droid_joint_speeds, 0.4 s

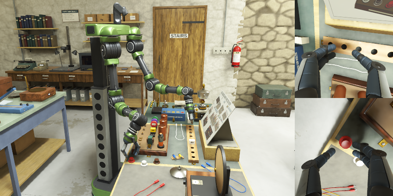R joints 38 1 91 -40 -92 -92, 345 -513 52, 0 0 -100, 61 79 -1, 42, tips 0 -30 145, 12 29 147, -12 29 146. L joints -19 26 69 21 -72 116, 640 31 111, 13 22 -97, 24 -95 -18, 39, tips 0 29 145, 12 -28 147, -12 -28 147. Torso joints 729. Base. Camera 876 -1669 801, -32 90 -29, 94 34 -1

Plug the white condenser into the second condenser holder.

[-0.01, -0.01, 0.02, -0.01, -0.01, 0.00, 0.67, 0.000, 0.000, 0.000, 0.000, 0.000, 0.000, 0.000, 0.000, 0.000, 0.01, -0.01, 0.01, 0.01, -0.01, -0.01, 0.69, 0.000, 0.000, 0.000, 0.000, 0.000, 0.000, 0.000, 0.000, 0.000, 0.000, 0.037, -0.198, -0.007]
